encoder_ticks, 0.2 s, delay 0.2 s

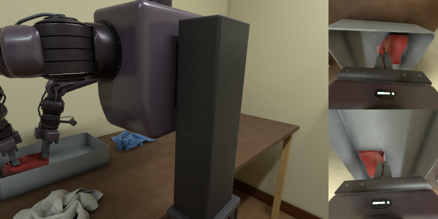R joints 82 -8 -106 55 -59 -4 69, 552 134 874, 19 19 -96, -98 10 -18, 4. L joints 85 48 -107 84 -54 4 30, 561 231 875, 15 -22 -96, 98 -9 18, 4. Torso joints 775. Base. Camera -331 412 1271, 64 -73 -25, -75 -66 2
2983,1952,843,2676,1382,2006,2836,4,3017,2589,833,3002,1428,2092,2394,4,775,0,0,2048

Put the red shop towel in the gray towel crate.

2950,1956,844,2690,1382,2002,2846,0,2988,2598,825,3019,1429,2084,2399,0,775,0,0,2048
